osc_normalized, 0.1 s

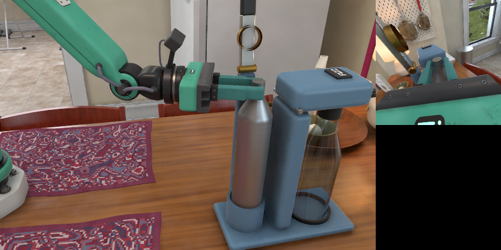R 531 251 1067, 90 43 -1, 43 -90 0, 29. Camera 719 -241 1288, -48 73 -49, 84 55 -1

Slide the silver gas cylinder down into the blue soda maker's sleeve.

[-0.057, -0.033, 0.004, 0.000, 0.000, 0.000, 0.48]
